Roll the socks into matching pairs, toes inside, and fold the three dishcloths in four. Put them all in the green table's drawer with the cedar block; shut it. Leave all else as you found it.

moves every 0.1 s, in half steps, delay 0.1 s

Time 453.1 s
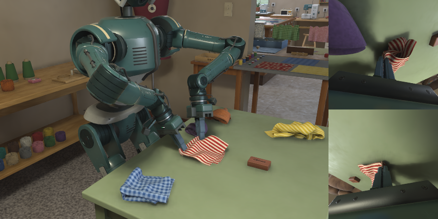C521 R515636506549587494443537573002e465558444 L533633520505592461546463419003e575564598

R492502503493504497500 L494506502493510500500
R498502501 L498504501
hold
hold
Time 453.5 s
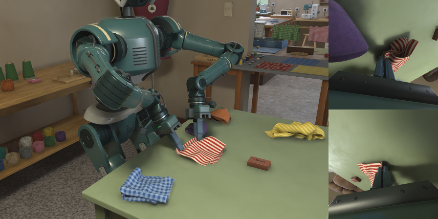C521 R513637506551586490445541573002e466560445 L532634520503590457541460418003e575567601

R500500500500500500522
hold
hold
hold
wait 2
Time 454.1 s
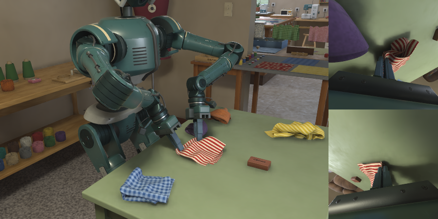C521 R513637506551586490445541573007e466560445 L532634520503590457541460418003e575567601

hold
hold
R499498498501500502500
R490494492503496505500
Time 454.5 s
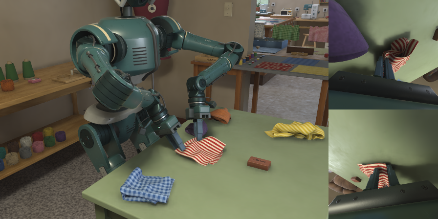C521 R513637506551586490445541573024e466559445 L532634520503590457541460418003e575567601

R483488485506492508504 L500498500
R478482481508490512500e449468481 L500494500506510498500e499498496
R477480479508492512506e436474480 L503488501513522494500e501494490
R482478481509494506500e433480482 L506480498517528493500e502478482
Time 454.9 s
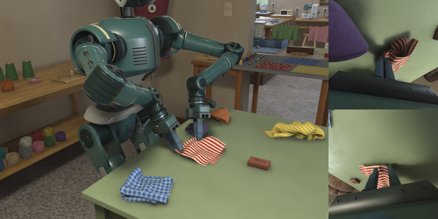C521 R509634503545589496439534572030e456554441 L532634520501591459537462415003e575566600

R488478479511494502503e429486487 L508470494517528493500
R496476476512494499500 L512458492517528493500
R500474471512496499503 L513450491517528493500
R505472471511496498500e440480496 L517442489517528496500
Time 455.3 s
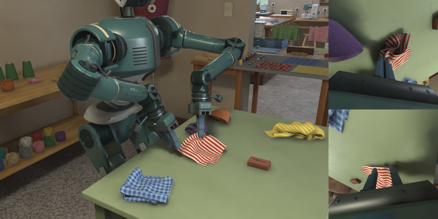C521 R507629498543590505435527571036e442549439 L534626519499596471517472405003e576558595

R508472468511496498503e438490498 L518436488518530495500
R510474467512496499500 L517432486517528493500
R513472465512498499500 L518430488517528493500
R516470466511498498500 L520430487516528495500
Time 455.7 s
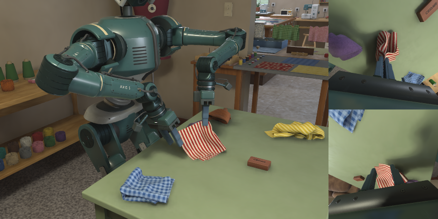C521 R509624491543589513433521571039e430546439 L537613517499599484496484401003e575547589

R517470467511496498505 L522430486517528493500
R518472469511496498500 L520434487517528493500
R519472471512496499503 L520436487517530493500
R518472473512496499500 L518442488517530493500
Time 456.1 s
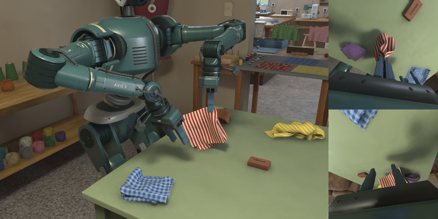C521 R512618485543588521432516571047e425543440 L542598514501600497475497403003e572538583

R518472476509496499503 L517446489516528495500
R518472481511496498500 L514450488508532497500
R519472485511496498500 L513454487500538500500
R519474490512496497500 L514456486496540501500
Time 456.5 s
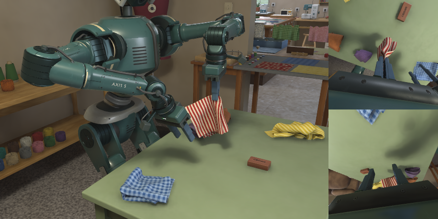C521 R516612480543585530430511570050e424542440 L545587511504600504454506411003e569533579

R519472492513496494503 L512456485494540502500
R519472492513494491500 L512456485494540502500
R520470494513494491500 L512456485494540502500
R521470496513494491500 L510460486494540502500
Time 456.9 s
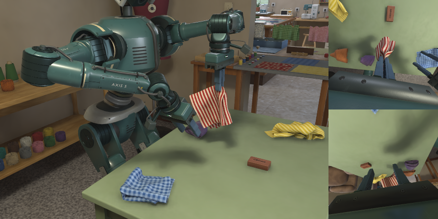C521 R520606478545580539427507568053e424543440 L547578508504600499430502428003e569530580

R522470497513494491500 L508462487494540502500
R522468497513494491500 L508464487493540500500
R522468497513496491504 L508468487493540500500
R522470497513496491500 L507474488494540502500
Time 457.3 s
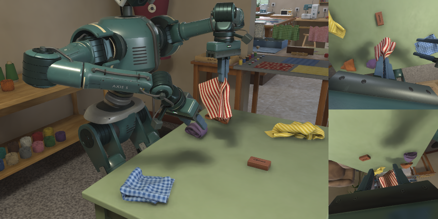C521 R525599478548573549425505566053e425544440 L549570506502600494413499451003e568528580

R522470497513494491500 L505478489494540502500
R521470498512494492500e516496499 L503482491496540501500
R522468500513494491503 L503484491497538499500
R522470500513496491500 L503484491497538499500
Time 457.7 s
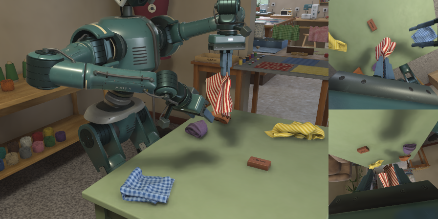C521 R529593478550565557423503563060e428544439 L550565504499600490402497478003e568529579

R519474500514494493500 L503486491496538501500
R517476501514494493500 L504488492496538501500
R517476501513494491503 L503488493494538499500
R514478503513496491500 L502488492496538498500
